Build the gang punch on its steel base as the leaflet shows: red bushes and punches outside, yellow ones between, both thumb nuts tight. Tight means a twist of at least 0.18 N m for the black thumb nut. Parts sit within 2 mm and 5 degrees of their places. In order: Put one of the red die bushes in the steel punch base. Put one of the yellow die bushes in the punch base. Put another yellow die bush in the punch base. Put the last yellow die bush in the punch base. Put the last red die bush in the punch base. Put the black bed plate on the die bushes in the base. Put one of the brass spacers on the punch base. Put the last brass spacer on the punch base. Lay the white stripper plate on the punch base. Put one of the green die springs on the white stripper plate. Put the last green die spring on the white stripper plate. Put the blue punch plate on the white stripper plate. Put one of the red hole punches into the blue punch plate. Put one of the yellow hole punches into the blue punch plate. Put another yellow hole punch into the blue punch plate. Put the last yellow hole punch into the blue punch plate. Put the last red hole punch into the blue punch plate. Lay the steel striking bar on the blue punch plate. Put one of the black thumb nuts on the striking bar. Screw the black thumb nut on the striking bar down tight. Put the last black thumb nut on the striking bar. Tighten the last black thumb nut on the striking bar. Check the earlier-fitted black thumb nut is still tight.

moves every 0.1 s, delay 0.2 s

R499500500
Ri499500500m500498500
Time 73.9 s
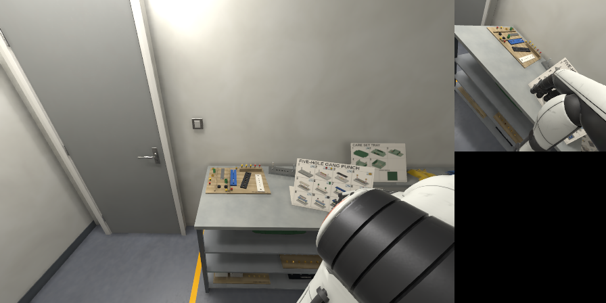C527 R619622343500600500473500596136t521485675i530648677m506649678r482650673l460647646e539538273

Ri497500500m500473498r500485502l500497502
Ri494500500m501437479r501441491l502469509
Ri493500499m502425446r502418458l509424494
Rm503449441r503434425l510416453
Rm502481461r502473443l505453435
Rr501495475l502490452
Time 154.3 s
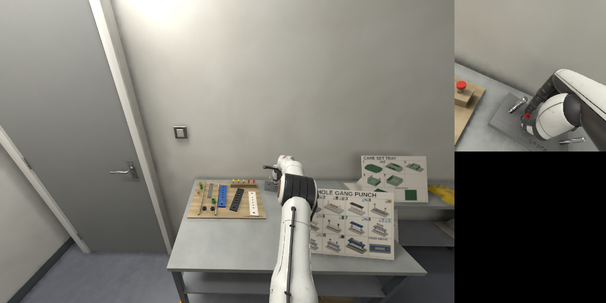C528 R586676468500600502524498597000t520552677i523583679m509563591r485560581l469559574e552580339

R499501499501499500500
R499502498
R500501498
R500500499
hold
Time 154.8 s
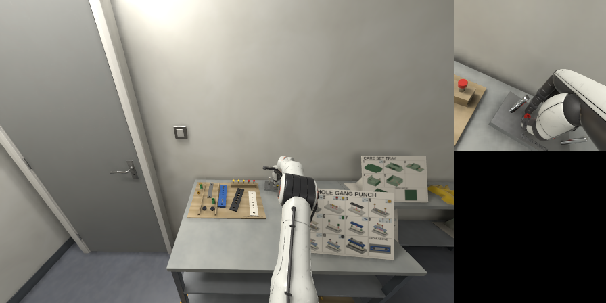C528 R586677468500600503523497597000t520552677i523583679m509563591r485560581l469559574e552580339

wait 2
Rt500503499i500497499
Rt501500500i500499500
Rt500499500i500501500
Rt500498500i500501500
Rt500498500i500502500
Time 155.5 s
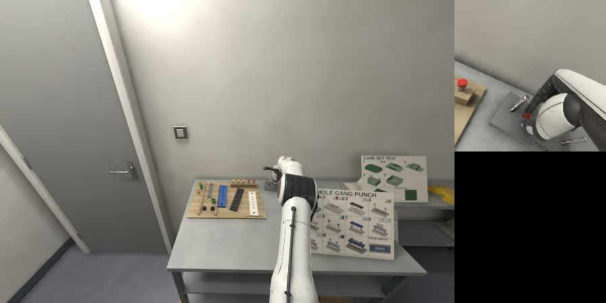C528 R586677468500600503523497597001t520551677i523584679m509563591r485560581l469559574e552580339

Rt500497500i500503500
Rt500495500i499504500m500500503r500498503l500499502
Rt501495500i499502499r500498506
Rt501496500m500497507r500499505l501497505
Ri500499500m500499505r500500503l501499504
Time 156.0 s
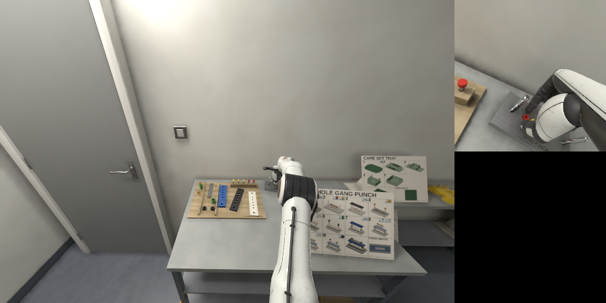C528 R586677468500600503523497597007t520547677i522587679m509563593r486558583l469558575e552580339

Rt501499500r500500503
Ri500499500m500500503r500500503l500500502
Rm499500503r500500503l500500502
Rm499500503r500500503l500500502
Rt500501500m500500503r500500503l501500502
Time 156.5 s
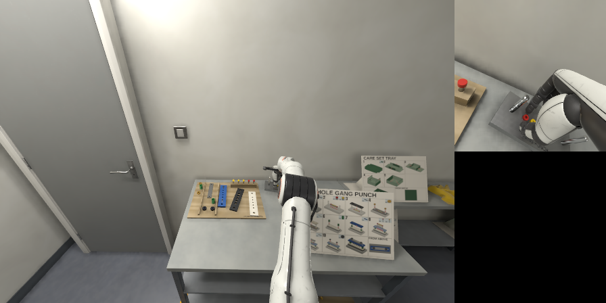C528 R586677468500600503523497597008t522545677i522587678m509562600r486558590l469556581e552580340

R499497499m500500503l501500502
R499493499m500500503
R499485499t500501500l500499501
R499477498l500499501
R496469497
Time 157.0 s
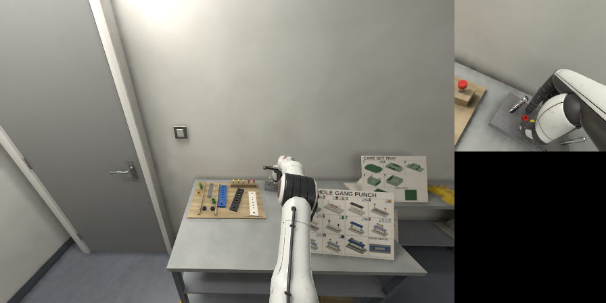C528 R586676468500600503523497597007t522545677i522587678m509562605r486558593l470556583e552579339

R491461495
R483459492
R475463488499500500500
R468470485
R464475484
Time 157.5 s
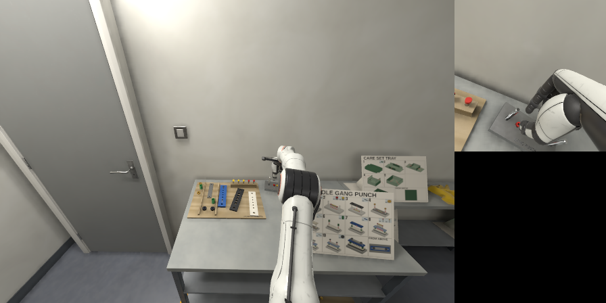C528 R581657466500600504524496597007t522546677i522587678m509562605r486557593l469555584e549571334

R465484484
R469497485
R478505489
R490503495
hold
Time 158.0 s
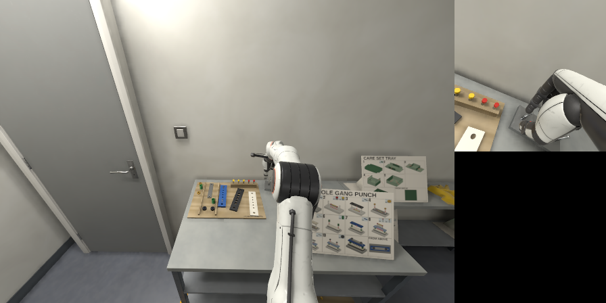C528 R563649458501600503524496597007t522546677i522587678m509562605r486557593l469555584e541559325

hold
hold
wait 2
Rt499494502i498509502
Rt499475504i498529504
Rt499455502i498546501
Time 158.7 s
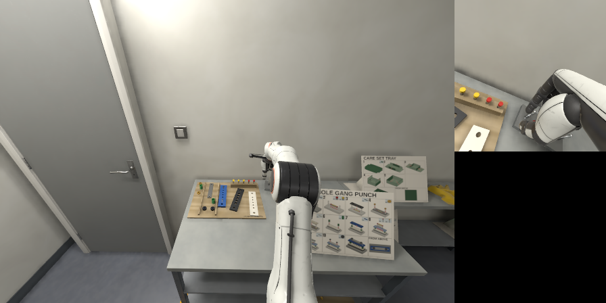C528 R562650458500600503523497597007t522546677i522587678m509562605r486557593l469555584e540559324

Rt501451497i500546495
Rt501465494i501530494
hold
hold
hold
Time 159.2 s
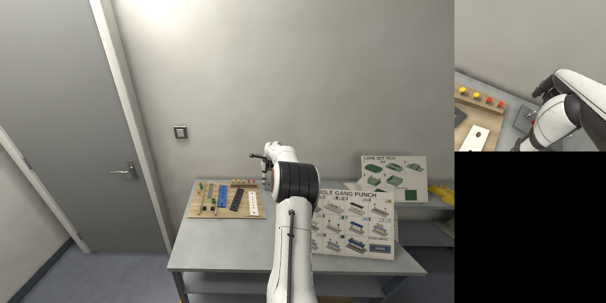C528 R562650458500600503523497597091t521490677i521644677m509562606r486557593l469555584e540559324

R499499498t500503501
R495500496500495500500t500512502i500494502
R489502495500490500500t500517502i500489502
R485503493500486500500t500513500i500489501
R482504491499483500500t500509500i500489500
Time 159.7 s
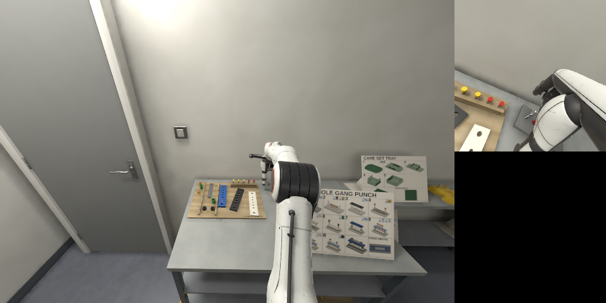C528 R561650457500600503520497598094t521489676i521647677m509562606r486557593l469555584e540559324

R481504490500482500500t500510500i500490500
R480504491500482501500t500513500i500489500
R480504490499481501500t500511500i500489500
R481503491499481501500t500509500i500489500
R480504491500481501500t500508496i500489497
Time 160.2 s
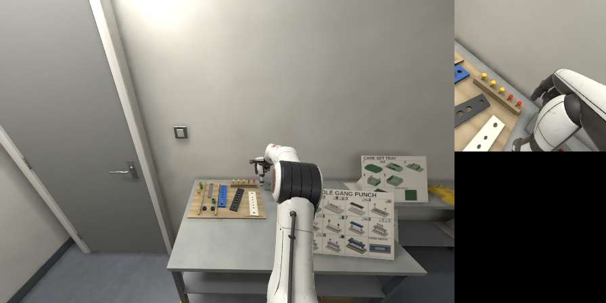C528 R552653453501600502489498599062t522511677i521626678m509562606r486557593l469555584e540557322

R480504491500481502500t500509489i500489490
R481505490499482502500t501509482i502488481
R481505490499482501500t500504489i500496491
R480505490499481501500t501503491i501498492
R479505491499481501500t501503494
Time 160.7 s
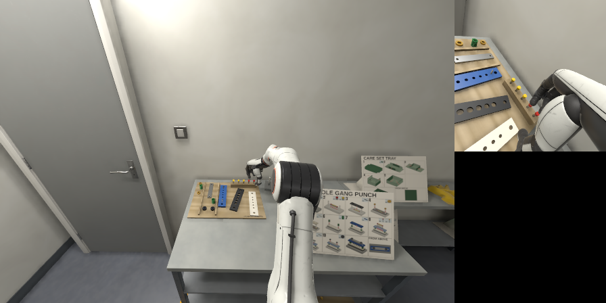C528 R541655449501600502455499589034t522528665i522605666m509562606r486557593l469555584e541559324

R480506491499482501500t500502497
R481506490499482501500t501500500
R481507490499482501500t500499501
R480509491499481500500
R480512491499481500500t499500500
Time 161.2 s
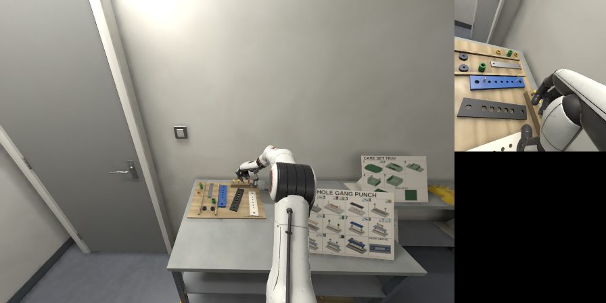C528 R530659444501600501427500568030t523531656i523603658m509562606r486557593l469555584e540562327

R481514490499482501500
R483524491499483501500
R485532493499486501500
R490533495499492500500
R497526497
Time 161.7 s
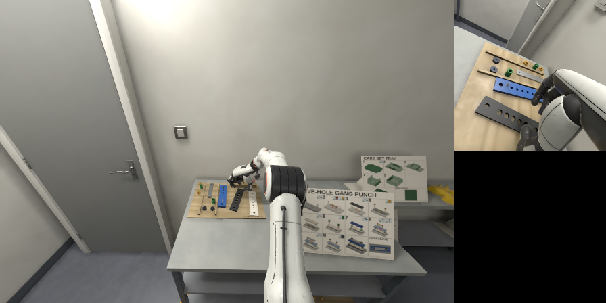C528 R520667439501600501408500538030t523531657i523603658m509562606r486557593l469555584e538568334

R500514498
R501504499500500501500
hold
hold
hold
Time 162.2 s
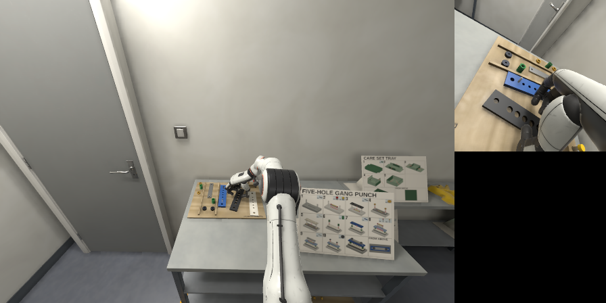C528 R517679438500600500405500531030t523531657i523603658m509562606r486557593l469555584e538573338

hold
hold
R501499499
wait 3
R500505499
R500510500
